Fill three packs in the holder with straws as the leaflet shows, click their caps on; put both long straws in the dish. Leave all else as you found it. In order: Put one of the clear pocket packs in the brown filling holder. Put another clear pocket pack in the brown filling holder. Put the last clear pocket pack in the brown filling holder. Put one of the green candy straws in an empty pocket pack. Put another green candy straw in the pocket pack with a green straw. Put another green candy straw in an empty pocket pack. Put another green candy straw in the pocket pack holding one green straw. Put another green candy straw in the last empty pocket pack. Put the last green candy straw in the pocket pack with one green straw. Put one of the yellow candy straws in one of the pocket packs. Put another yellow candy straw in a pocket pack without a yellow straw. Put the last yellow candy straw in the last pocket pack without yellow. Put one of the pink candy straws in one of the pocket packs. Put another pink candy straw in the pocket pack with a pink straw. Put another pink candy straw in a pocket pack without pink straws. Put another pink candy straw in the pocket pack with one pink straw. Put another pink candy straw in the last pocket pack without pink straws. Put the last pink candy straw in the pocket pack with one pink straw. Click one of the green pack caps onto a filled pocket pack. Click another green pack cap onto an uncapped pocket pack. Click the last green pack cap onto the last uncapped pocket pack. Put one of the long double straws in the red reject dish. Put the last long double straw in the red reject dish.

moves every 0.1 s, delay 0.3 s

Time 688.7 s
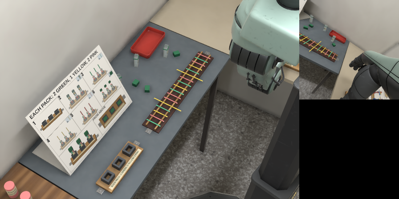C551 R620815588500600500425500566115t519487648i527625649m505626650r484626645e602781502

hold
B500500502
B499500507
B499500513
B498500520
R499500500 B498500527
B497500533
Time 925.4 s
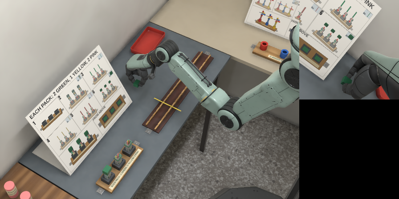C551 R490843547499600501414499551006t520539648i522574650m508554576r487552568e581813482

R494490446500501499500
R493490446500501499500
R492490446499501500500
R492491446499501500500
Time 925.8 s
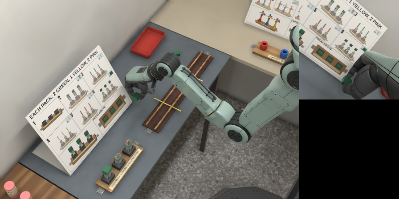C551 R489838526499600501415499552006t520539648i522574650m508554576r487552568e584816474

R492491446
R492490446500501500500
R493490446
R493491446
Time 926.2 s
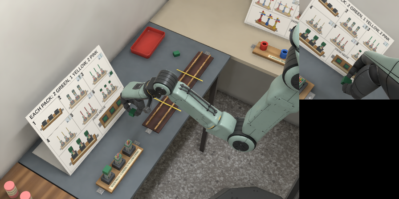C551 R486833502499600501416499554006t520539648i522574650m508554576r487552568e586818466

R490492447499501500500
R487494449
R481501455
R477509464499501500500
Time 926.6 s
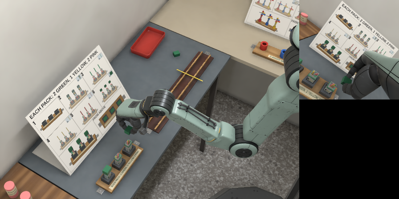C551 R482829478499600502417498555006t520539648i522574650m508554576r487552568e584818459

R483513479
R493514491
R499508499
hold
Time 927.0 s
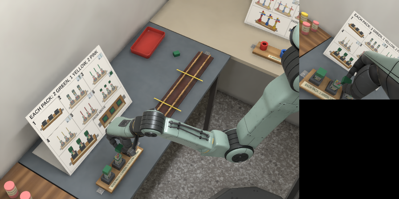C551 R474831460499600502418498557006t520539648i522574650m508554576r487552568e578816454

R500500501
hold
hold
Rt503509498i501490497r500500499
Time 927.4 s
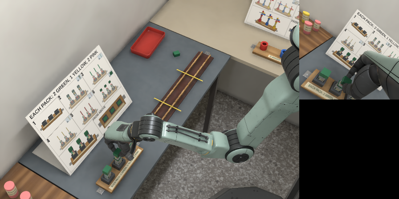C551 R473834459498600501418498557006t520539648i522574650m508554576r487552568e578816453

R501499501
hold
R500500501
hold
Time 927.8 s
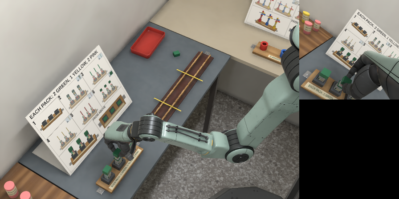C551 R473834459498600501418498557006t521539649i521574650m508554576r487552567e578816453

Rt500510497
hold
R500500500500499500500
R500501500501498500500
R500501500501497499500
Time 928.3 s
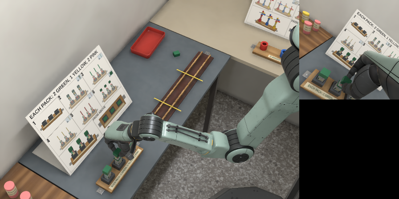C551 R473834459498600501418498557006t522539649i521574650m508554576r487552567e578816453

R500501499500497499500
R500502500500497500500
R500502500500497500500
R500502500500497500500
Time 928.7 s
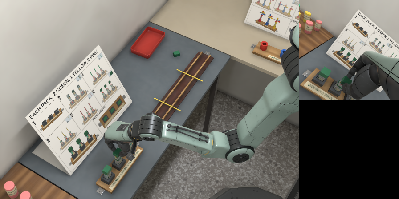C551 R473834459499600502416498554006t521539649i521574650m508554576r487552567e578816453

R500502500500497500500
R500504500500497500500
R500507500
R500508500
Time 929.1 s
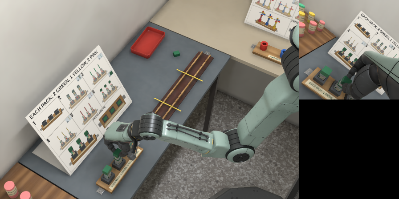C551 R473835459499600502413498550006t521539649i521574650m508554576r487552567e579816454

R500508500
R500506500
hold
Rt499509497
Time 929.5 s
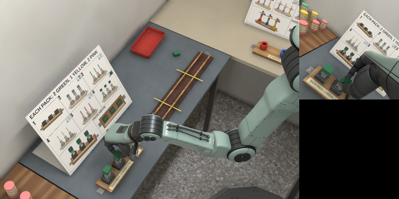C551 R473837459499600502412498548006t521539649i521574650m508554576r487552567e580817454

hold
hold
hold
hold
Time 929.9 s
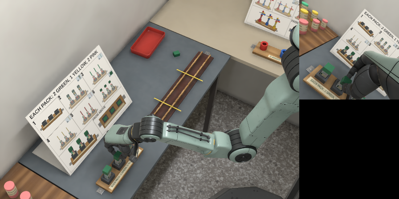C551 R473839459499600502412498548006t521539648i521574650m508554576r487552567e581817454

R500500499
hold
hold
hold
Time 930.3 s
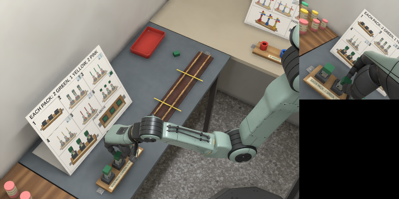C551 R473839459499600502412498548006t520539648i521574650m508554576r487552567e581817454

R500503500t502516496i502483495m500500501r500500501
R500506500t503525491i504475490
R501508500500500499500t504527491i505474490
R501511499m500500499
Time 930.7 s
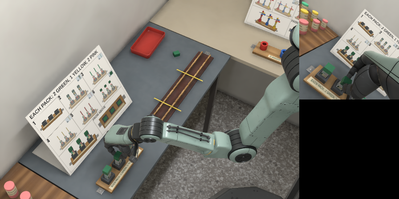C551 R473839459499600502412498548006t520539648i521574650m508554576r487552567e581817454

R500514499
R500515499t502526490
R500515499
hold
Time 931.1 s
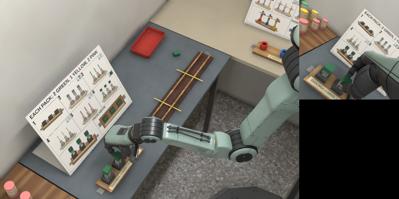C551 R473840459499600502413498548004t521540648i524573650m508554576r487552568e581817454

hold
R500511499
R500507499
R499502499
R500497498
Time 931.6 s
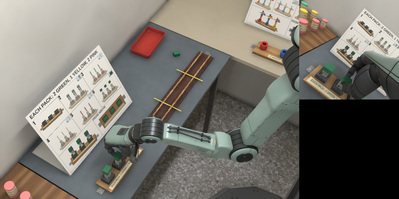C551 R473840459498600502413498549004t520540648i524573650m508554576r487552568e581817454

R500493499
R500491499
R500492500
hold
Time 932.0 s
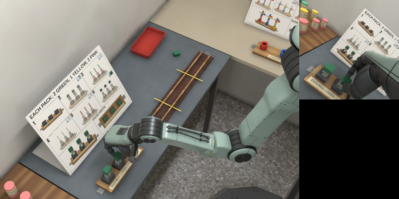C551 R473839459500600502413499549004t521540648i524574650m508554576r487552568e580817454

hold
hold
hold
R501501500
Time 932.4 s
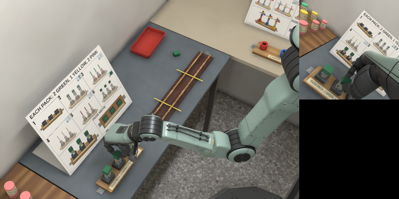C551 R473837459500600502413499548005t521540648i524573650m508554576r487552568e580817454

R501504500
R500506500
R500507499t501520493i501480492
Rt500507498i500493498
Rt500499500i501500500
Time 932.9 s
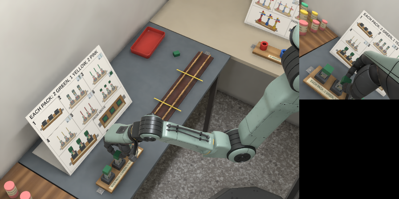C551 R473837459499600502413498548004t521540648i524573650m508554576r487552568e580817454

Ri501500500
Ri500501500
Rt500500499
Rt500497500i500502500
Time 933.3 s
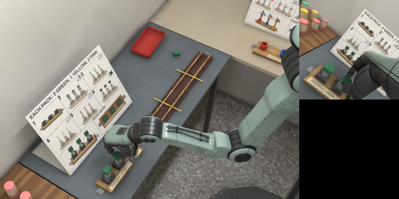C551 R473839459500600502412499548006t521539648i524575650m508554576r487552568e581817454

Rt500496500i500503500
Rt500497500
Ri498501500m500499506r500498505
Rt499499501m500499507r500499506
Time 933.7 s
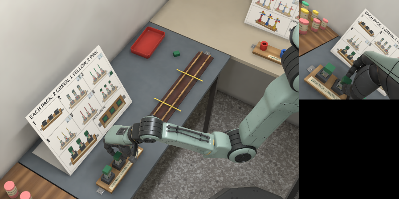C551 R473839459500600502412499548009t521537648i524576650m508554576r487552568e581817454

Ri498500500m500500507r500499506
Ri498500500m500500507r500499506
Rm500500503r500498505
Rm500500503r500499504
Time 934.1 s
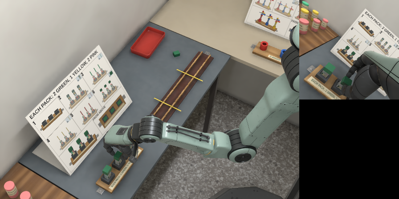C551 R473839459500600502412499548013t521534648i522579650m508553581r487550572e581817454

R500499501m500500502
R500493501r500500501
R502487503m499500502
R507486515500502500500
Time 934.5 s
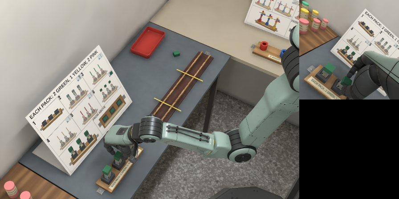C551 R473839459500600502412499548013t520533649i520579650m508553587r487549579e581817454

R513488530500504500500m500500501
R518493541500506500500t500498500i500502500
R520497548500506500500
R521499550500506500500
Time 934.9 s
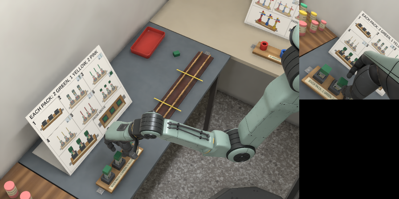C551 R474834462499600502413499549013t520533649i520579650m508553589r487549580e580817455

R521499549500507500500
R521499549500507499500
R521500550500506499500
R521501550501506500500
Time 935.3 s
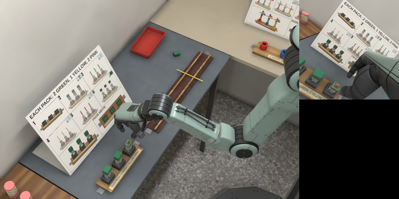C551 R483832482499600501418499557016t520532649i520581650m508553589r487549580e585818459

R521501550501507500500
R522502550501507500500
R521504550501507500500
R521505549500507499500
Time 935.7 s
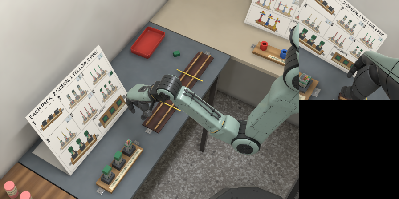C551 R492832504499600501423499564016t520531649i520581650m508553589r487549580e589819464

R521504549500507499500
R521505550501507500500
R521505549501507500500
R521505549501506500500
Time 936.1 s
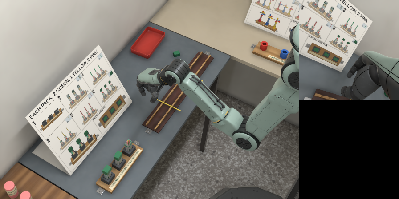C551 R502834526500600500431500572016t520531649i520581650m508553589r487549580e591819469

R521504549501506500500
R521505549501507500500
R521507549501507500500
R520507549501507500500
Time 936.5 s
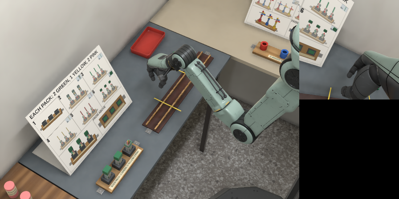C551 R511836548500600500438500579016t520531649i520581650m508553589r487549580e590818475

R520508549501507500500
R521509549501507500500
R521510549501507500500
R520510549501506500500
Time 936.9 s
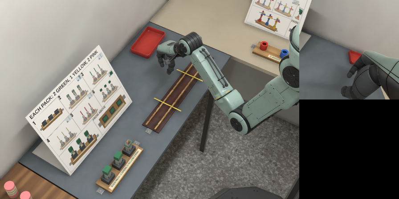C551 R521839570500600500446500584016t520531649i520581650m508553589r487549580e589815484

R519510548501506500500
R518510545501506500500
R517509540501506500500
R511509527501504500500
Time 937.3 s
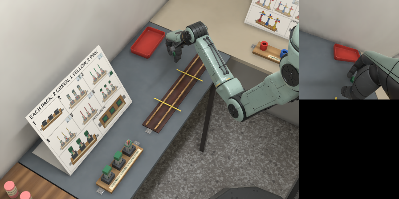C551 R530843592500600500455500589016t520531649i520581650m508553589r487549580e589811496

R505509513501502499500
R501506504
hold
hold
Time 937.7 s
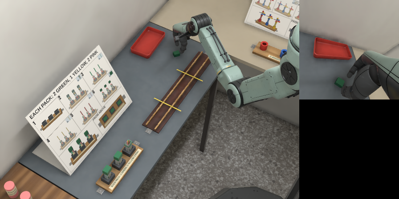C551 R537848609499600499462501593016t520531649i520581650m508553590r487549580e588806506

hold
hold
hold
hold
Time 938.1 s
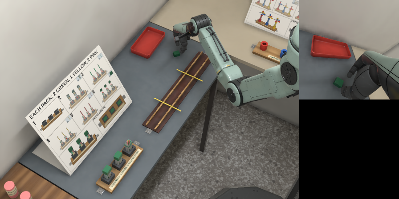C551 R538849610500600500463500593016t520531649i520581650m508553590r487549580e588805507

R499500499
R498500499
hold
hold
hold
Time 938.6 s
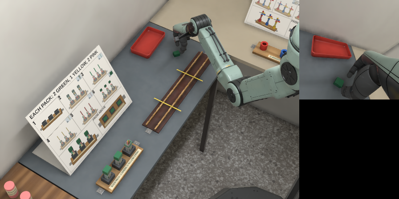C551 R537849610500600500463500593016t520531649i520581650m508553590r487549580e588806506

R497502499
R494506498
R494511498500499500500
R495514498
R497514498
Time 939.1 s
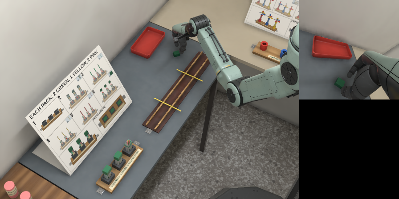C551 R536850610500600500463500593016t520531649i520581650m508553590r487549580e588806506

R499511499
hold
R500501500
Rt500503500i500497500
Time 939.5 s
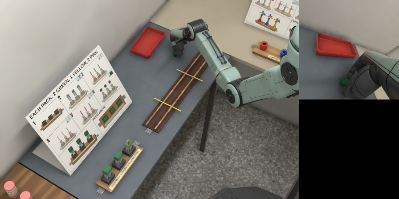C551 R534856609500600500462500592016t520531649i520581650m508553590r487549580e587806506

Rt499507500i500493500
hold
Rt500506500i501493500
Rt500501499i500497499
Rt501505498i501494498m500500499r500500499
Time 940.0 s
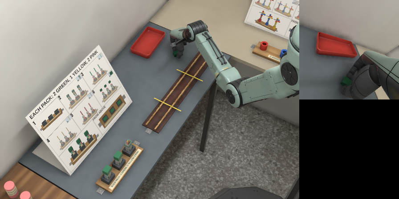C551 R534857609500600500462500592012t520534649i521578651m508553589r487549580e587806505

Rt501509497i501491497m500500496r500500497
Rt501512497i501490497r500500496
Rm500500496r500500496
Rm500500496r500500497
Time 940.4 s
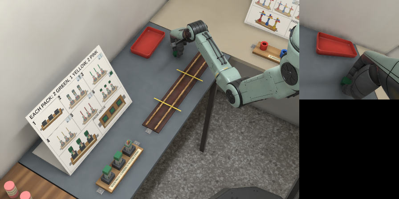C551 R534856609500600500462500592007t519537649i521573650m508553589r487549579e587806505

Ri502490497m500500496r500500497
Rm500500496r500500497
Rm500500496r500501497
R500499500m500500496r500501497
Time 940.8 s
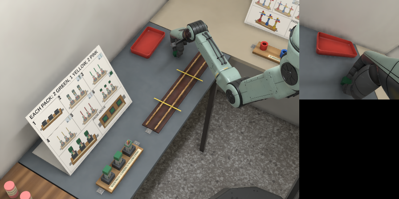C551 R534857609500600500462500592006t519538648i521573650m508553584r487549575e587806505

R500493500
R500486500t502510497i501490497m500501497r500501497
R500483500
R500484500
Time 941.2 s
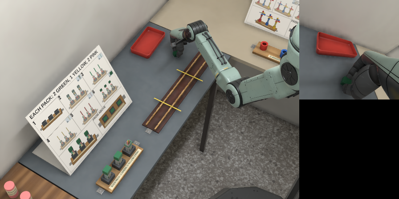C551 R534856609500600500462500592006t519538648i522573650m508553579r487550571e587806505

R500490500r500501499
hold
hold
R498499493500499500500
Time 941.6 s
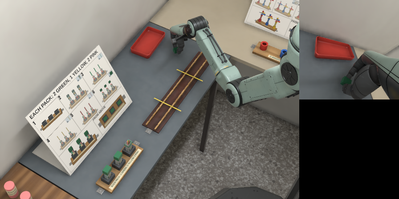C551 R534850609500600500462500592006t519538648i521573650m508554576r487550568e587805506

R494497485500498500500
R489495473500496500500
R485493462500495500500
R483493454500495500500
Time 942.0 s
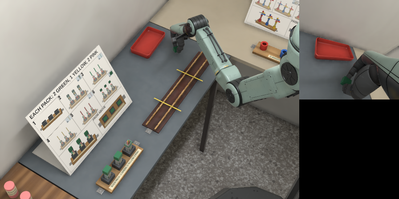C551 R534849608500600500461500592006t519538648i521573650m508554576r487551567e587806505

R481491451500494500500
R480491450500493500500
R480492450499493500500
R481493449499493500500
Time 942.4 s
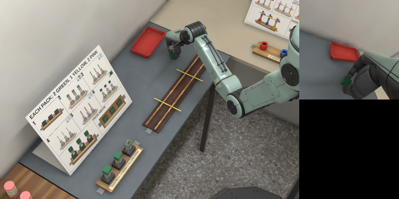C551 R528846592500600501456499590006t519538648i521573650m508554576r487551567e588811495

R480492449499494500500
R480492449499494500500
R480493450499493500500
R480493450499493500500
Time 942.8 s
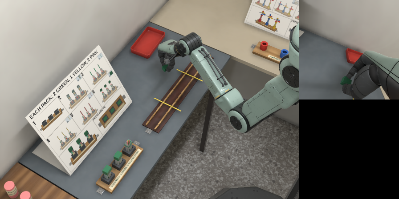C551 R520842570500600502447498585006t519538648i521573650m508554576r487551567e590816483

R480493450499493500500
R480493449499493500500
R480494449499493500500
R480493449499494500500
